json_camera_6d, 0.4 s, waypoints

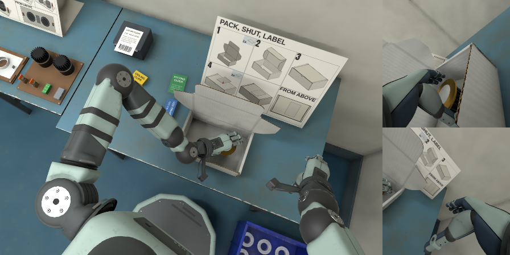R 287 123 702, 1 30 95, 58 -78 24, 81, tips 13 -10 103, 18 89 104, 3 90 105, -11 90 102. L 127 73 955, 29 17 94, -87 46 18, 81, tips 13 18 99, 18 -94 102, 3 -95 103, -10 -96 99. Base. Camera 1777, -1 -30 -95
{"right": {"position": [0.287, 0.123, 0.702], "rotation": [-0.816, -0.550, 0.179, 0.578, -0.779, 0.243], "gripper": 0.081, "thumb": [0.013, -0.010, 0.103], "index": [0.018, 0.089, 0.104], "middle": [0.003, 0.090, 0.105], "ring": [-0.011, 0.090, 0.102]}, "left": {"position": [0.127, 0.073, 0.955], "rotation": [0.403, 0.870, -0.285, -0.867, 0.462, 0.185], "gripper": 0.081, "thumb": [0.013, 0.018, 0.099], "index": [0.018, -0.094, 0.102], "middle": [0.003, -0.095, 0.103], "ring": [-0.010, -0.096, 0.099]}, "base": [0.000, 0.000, 0.000]}

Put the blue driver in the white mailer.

{"right": {"position": [0.287, 0.123, 0.702], "rotation": [-0.816, -0.550, 0.179, 0.578, -0.779, 0.242], "gripper": 0.081, "thumb": [0.013, -0.010, 0.103], "index": [0.018, 0.089, 0.104], "middle": [0.003, 0.090, 0.105], "ring": [-0.011, 0.090, 0.102]}, "left": {"position": [0.060, 0.043, 0.893], "rotation": [0.246, 0.945, -0.215, -0.937, 0.288, 0.196], "gripper": 0.081, "thumb": [0.013, 0.017, 0.100], "index": [0.018, -0.095, 0.101], "middle": [0.003, -0.096, 0.103], "ring": [-0.010, -0.096, 0.099]}, "base": [0.000, 0.000, 0.000]}
